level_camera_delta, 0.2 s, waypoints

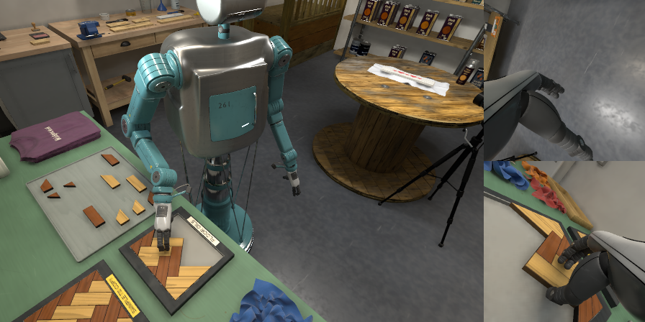R -207 846 516, 1 97 -23, 3 -23 -97, 45, tips 15 16 124, 24 77 126, 7 76 125. L 350 1105 1058, 2 91 41, -51 -34 79, 96, tips 15 12 123, 21 -106 124, 4 -106 125. Base. Camera 1680, 4 66 75, 100 -7 0

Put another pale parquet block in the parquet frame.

R500490501518500501499t500501500i500500500m500500500 B500500500
